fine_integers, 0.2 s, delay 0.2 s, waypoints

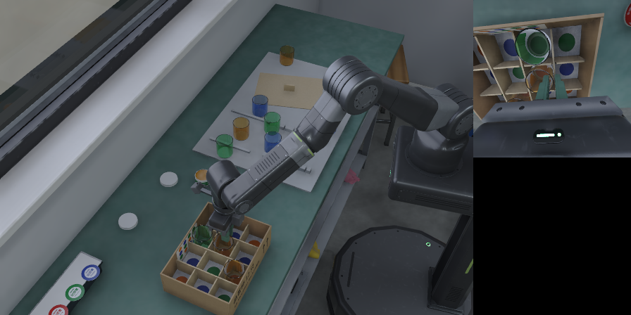R 579 408 896, 0 1 -100, -17 -99 -1, 11. Base. Camera 311 1194 2066, 20 -66 -72, -96 -28 -1
57927,40789,89619,-31204,2639,7,1110,0,0,0

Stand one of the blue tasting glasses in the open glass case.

57927,40789,91119,-31244,2641,-40,1172,18,43,1
